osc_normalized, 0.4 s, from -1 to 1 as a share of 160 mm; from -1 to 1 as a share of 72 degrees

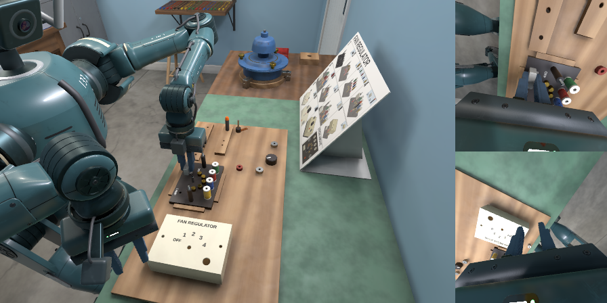R 353 -248 142, 0 0 -100, -77 -64 0, 30. L 331 78 40, 0 -1 -100, 100 0 0, 13. Base. Camera 560 -424 548, -17 74 -65, 98 20 -3

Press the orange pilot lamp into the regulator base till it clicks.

[0.000, 0.000, 0.000, 0.000, 0.000, 0.000, 0.45, -0.001, 0.001, 0.003, 0.000, -0.001, -0.003, 0.59, 0.000, 0.000, 0.000]
